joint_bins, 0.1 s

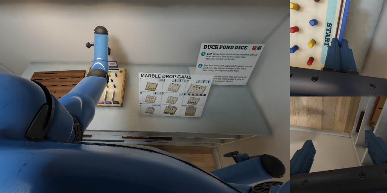R joints 55 -12 123 0 -112 0, 236 -438 27, 0 0 -100, 82 58 0, 94. L joints 23 51 50 -12 -100 -100, 641 509 144, -6 20 -98, 96 27 0, 5. Torso joints 667. Base. Camera 94 20 776, 48 15 -87, 30 -95 0

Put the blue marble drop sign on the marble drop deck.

128 128 128 128 128 128 255 128 127 127 128 129 128 0 128 128 128 128
